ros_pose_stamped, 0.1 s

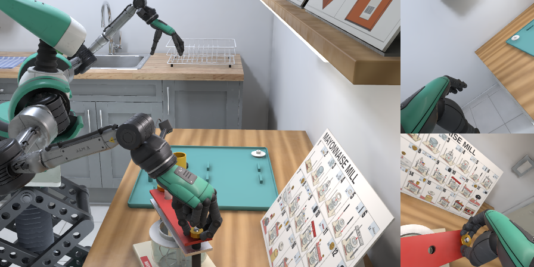R 322 -731 166, 2 0 -100, 84 -55 1, 15, tips 12 31 123, 26 59 125, 5 63 125, -10 42 57, -22 41 52. L 529 395 293, 0 1 -100, -94 34 1, 96, tips 15 12 123, 21 -106 124, 4 -106 125, -13 -107 122, -28 -104 102. Base. Camera 107 -1458 640, 27 90 -35, 96 -29 0
right_pose: {position: {x: 0.3221, y: -0.7309, z: 0.1657}, orientation: {x: 0.879, y: 0.477, z: 0.007, w: 0.003}}
right_gripper: {position: 0.0151}
right_thumb: {thumb_x: 0.0116, thumb_y: 0.0310, thumb_z: 0.1232}
right_index: {index_x: 0.0255, index_y: 0.0592, index_z: 0.1249}
right_middle: {middle_x: 0.0049, middle_y: 0.0630, middle_z: 0.1251}
right_ring: {ring_x: -0.0097, ring_y: 0.0416, ring_z: 0.0567}
right_little: {little_x: -0.0216, little_y: 0.0411, little_z: 0.0517}
left_pose: {position: {x: 0.5288, y: 0.3953, z: 0.2933}, orientation: {x: -0.574, y: 0.819, z: 0.004, w: 0.001}}
left_gripper: {position: 0.0960}
left_thumb: {thumb_x: 0.0151, thumb_y: 0.0120, thumb_z: 0.1231}
left_index: {index_x: 0.0211, index_y: -0.1057, index_z: 0.1242}
left_middle: {middle_x: 0.0040, middle_y: -0.1062, middle_z: 0.1253}
left_ring: {ring_x: -0.0125, ring_y: -0.1069, ring_z: 0.1215}
left_little: {little_x: -0.0281, little_y: -0.1044, little_z: 0.1022}
base: {forward: 0.0000, left: 0.0000, turn_left: 0.000}

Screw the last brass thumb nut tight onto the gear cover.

right_pose: {position: {x: 0.3219, y: -0.7323, z: 0.1663}, orientation: {x: 0.891, y: 0.454, z: 0.007, w: 0.004}}
right_gripper: {position: 0.0003}
right_thumb: {thumb_x: 0.0209, thumb_y: 0.0624, thumb_z: 0.1093}
right_index: {index_x: 0.0216, index_y: 0.0459, index_z: 0.1196}
right_middle: {middle_x: 0.0050, middle_y: 0.0451, middle_z: 0.1163}
right_ring: {ring_x: -0.0107, ring_y: 0.0426, ring_z: 0.0558}
right_little: {little_x: -0.0216, little_y: 0.0421, little_z: 0.0507}
left_pose: {position: {x: 0.5290, y: 0.3950, z: 0.2933}, orientation: {x: -0.574, y: 0.819, z: 0.004, w: 0.001}}
base: {forward: -0.0001, left: 0.0001, turn_left: 0.000}
